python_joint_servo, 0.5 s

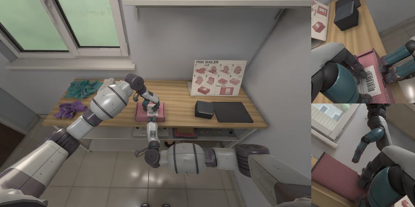R joints 49 28 -97 104 -56 -88 105, 560 35 803, 78 0 -62, 62 -1 78, 18, tips 22 38 153, 30 77 155, 5 77 154. L joints 51 28 -45 96 60 -82 -33, 636 53 862, -4 18 -98, -20 96 19, 36, tips 22 -32 154, 30 -92 156, 6 -85 155. Torso joints 539. Base. Head 1 50. Camera 142 2 1513, 64 1 -77, 2 -100 0
right.servo_j([0.857, 0.485, -1.695, 1.824, -0.975, -1.539, 1.833])
right.gripper.move(0.018)
right.move_thumb(0.022, 0.038, 0.153)
right.move_index(0.030, 0.077, 0.155)
right.move_middle(0.005, 0.077, 0.154)
left.servo_j([0.888, 0.485, -0.791, 1.678, 1.049, -1.429, -0.582])
left.gripper.move(0.036)
left.move_thumb(0.022, -0.032, 0.154)
left.move_index(0.030, -0.092, 0.156)
left.move_middle(0.006, -0.085, 0.155)
torso.move(0.539)
base.move(0.000, 0.000, 0.000)
head.move(0.019, 0.872)

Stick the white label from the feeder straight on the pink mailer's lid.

right.servo_j([0.857, 0.487, -1.693, 1.826, -0.963, -1.533, 1.833])
right.gripper.move(0.019)
right.move_thumb(0.021, 0.038, 0.153)
right.move_middle(0.006, 0.077, 0.155)
left.servo_j([0.917, 0.415, -0.733, 1.443, 1.246, -1.336, -0.923])
left.gripper.move(0.032)
left.move_index(0.030, -0.085, 0.155)
left.move_middle(0.006, -0.085, 0.154)
